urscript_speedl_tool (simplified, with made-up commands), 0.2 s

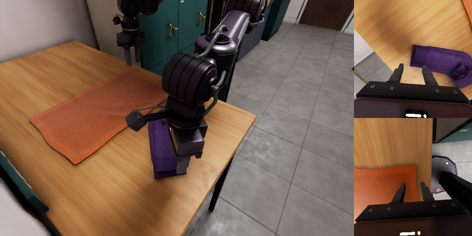R -181 366 752, -4 100 -5, 59 7 81, 40. L 8 354 251, -6 100 4, -25 -5 97, 50. Base. Camera 1227, 1 68 73, 100 -2 0

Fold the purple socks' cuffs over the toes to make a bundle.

right: speedl(in_tool([0.000, 0.000, 0.000, 0.00, 0.00, 0.00]), a=5)
right: rq_move(163)
left: speedl(in_tool([0.000, 0.000, 0.000, 0.00, 0.00, 0.00]), a=5)
left: rq_move(139)
set_base([-0.002, -0.010, -0.14])
